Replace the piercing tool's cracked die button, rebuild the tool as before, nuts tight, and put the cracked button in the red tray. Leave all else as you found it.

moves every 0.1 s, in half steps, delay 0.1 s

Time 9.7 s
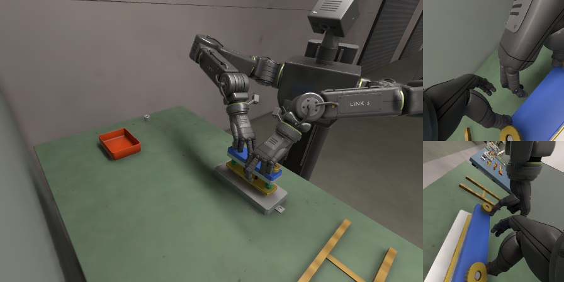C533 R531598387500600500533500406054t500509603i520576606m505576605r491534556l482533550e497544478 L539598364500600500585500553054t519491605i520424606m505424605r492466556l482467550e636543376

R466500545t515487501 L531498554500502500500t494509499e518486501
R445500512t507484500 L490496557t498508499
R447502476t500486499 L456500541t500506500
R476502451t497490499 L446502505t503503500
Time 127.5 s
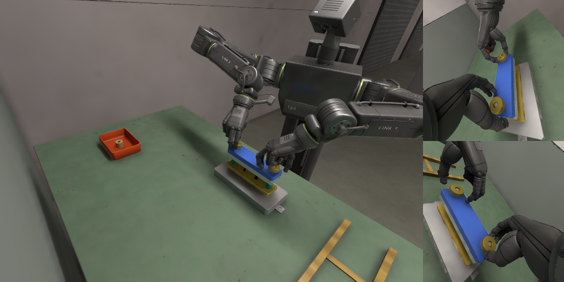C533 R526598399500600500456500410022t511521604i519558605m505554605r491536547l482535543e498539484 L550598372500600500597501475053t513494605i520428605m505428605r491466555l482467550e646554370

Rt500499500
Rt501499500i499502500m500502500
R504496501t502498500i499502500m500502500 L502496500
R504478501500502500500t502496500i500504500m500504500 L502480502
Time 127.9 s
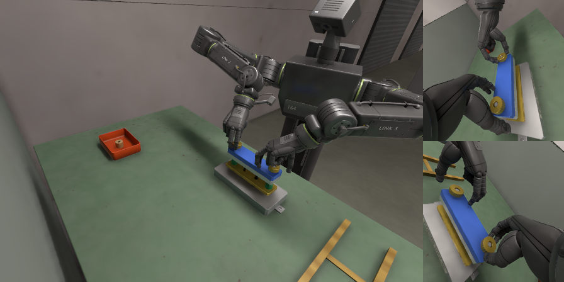C533 R526598399500600500455500411026t510519604i519560605m505556605r491536547l482535543e498538484 L550598372499600500597501475069t513502605i520420605m506420605r491466555l482467550e646554370

R506458503t502490500i500509500m501511500r500498502l500499501 L504458501
R503434515t501487500i501514500m501515500r500498505l500498505 L516436499
R500420535t501485500i501517500m500517500l500499503 L534420494
R495418562t501487500i501514500m500514500l501498503 L561420489
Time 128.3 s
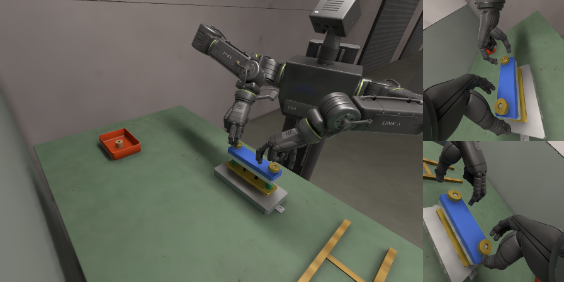C533 R526593399500600500455500411045t512510604i519569606m505567605r491534549l481534544e498537485 L550593372499600500597501475070t513502605i520420605m506420605r491466555l482467550e647552370

R491426584i500507500r500500502l501499503e495494584 L582424482e567472502
R491444586t500496500i500501500e495502584 L584444483
R493460574r500500502e499502571 L572460484
R496480546l500500501e500502545 L545478490
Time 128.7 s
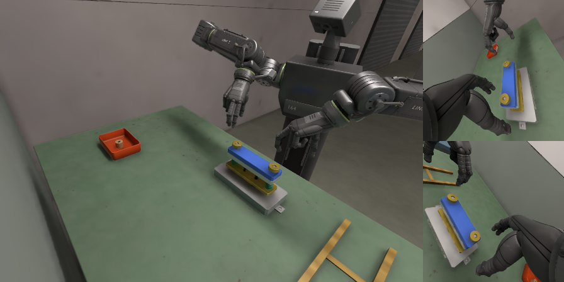C533 R525580411499600500454499411071t513498604i520582606m505580605r491534553l482532548e498535498 L562580369499600500597501475070t513502605i520420605m506420605r491466555l482467550e657548371

Rr500500502 L523490494
R499498508l500500501
L502500500500500498500
hold
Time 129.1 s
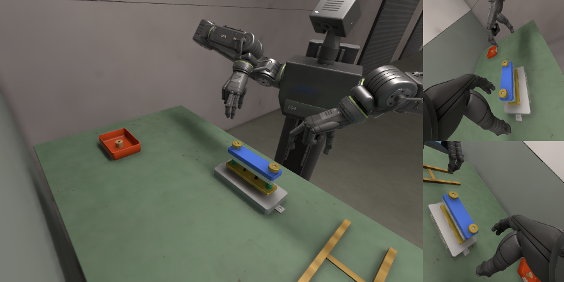C533 R524578416500600500455500411071t512497605i520581606m505580605r491533555l482532549e498535504 L567578368499600500597501475070t513502605i520420605m506420605r491466555l482467550e662547371

hold
hold
hold
hold
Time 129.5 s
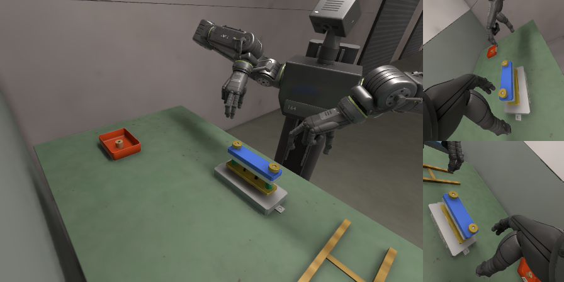C533 R524578417500600500455500411071t512497605i520581606m505580605r491534555l482532550e498535504 L567578368500600500597500475070t513502605i520420605m506420605r491466555l482467550e661547371

hold
hold
hold
hold
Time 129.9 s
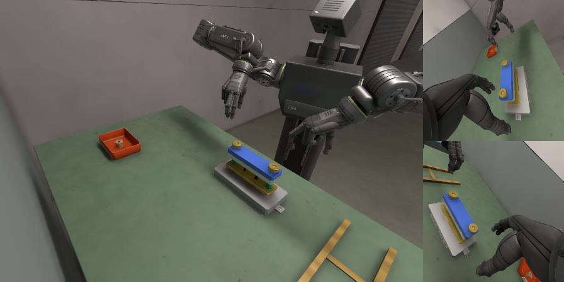C533 R524578417500600500455500411071t512497605i520581606m505580605r491534555l482532550e498535504 L567578368500600500597500475070t513502605i520420605m506420605r491466555l482467550e661547371

hold
hold
hold
hold
